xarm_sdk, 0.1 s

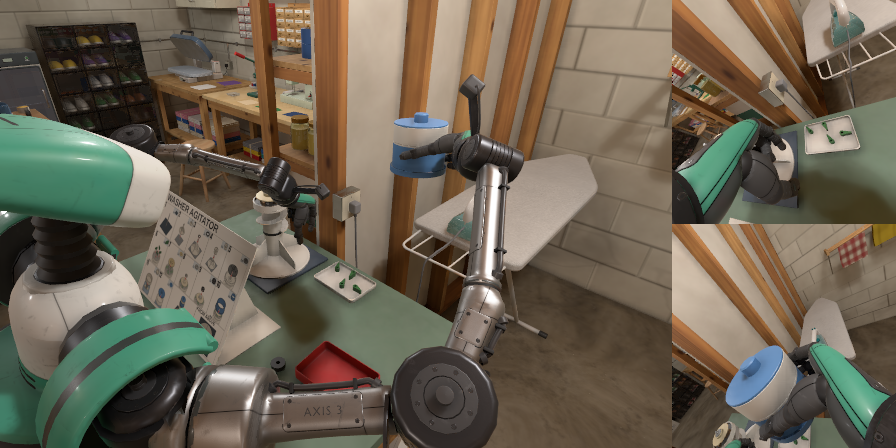R 624 -153 483, 7 93 -37, 100 -9 -2, 91, tips 15 -11 123, 20 96 126, 3 95 126, -13 93 122, -28 94 107. L 542 118 215, 0 0 -100, -91 -41 0, 30, tips 15 -16 124, 15 -78 125, 7 -44 75, -10 -40 66, -22 -39 59. Base. Camera -12 -542 738, 61 61 -50, 71 -71 0
right.set_servo_cartesian([624.4, -152.8, 482.9, -177.0, -68.4, 82.2])
right.set_gripper_position(808)
right.move_thumb(15.2, -10.8, 123.4)
right.move_index(20.1, 95.6, 126.2)
right.move_middle(3.0, 95.1, 126.2)
right.move_ring(-12.9, 93.0, 122.2)
right.move_little(-27.8, 94.1, 107.3)
left.set_servo_cartesian([542.5, 117.7, 215.1, -179.7, -0.1, -65.8])
left.set_gripper_position(265)
left.move_thumb(14.7, -15.7, 124.2)
left.move_index(15.0, -77.7, 125.5)
left.move_middle(6.5, -43.6, 74.5)
left.move_ring(-9.9, -40.1, 66.0)
left.move_little(-21.6, -38.9, 59.4)
base.move(0.0, 0.0, 0.0)

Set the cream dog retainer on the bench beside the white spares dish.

right.set_servo_cartesian([624.5, -152.6, 483.9, -177.0, -68.4, 82.2])
right.set_gripper_position(675)
right.move_thumb(15.7, 24.2, 127.4)
right.move_index(19.9, 75.6, 127.2)
right.move_middle(3.7, 82.7, 125.9)
right.move_ring(-12.5, 88.7, 122.6)
right.move_little(-27.8, 94.9, 107.4)
left.set_servo_cartesian([553.3, 166.9, 236.7, -179.8, -0.1, -59.8])
left.set_gripper_position(268)
left.move_thumb(14.8, -15.8, 124.2)
left.move_index(14.5, -77.6, 125.5)
left.move_middle(6.6, -43.6, 73.8)
left.move_ring(-10.0, -40.1, 66.0)
left.move_little(-21.4, -38.9, 59.5)
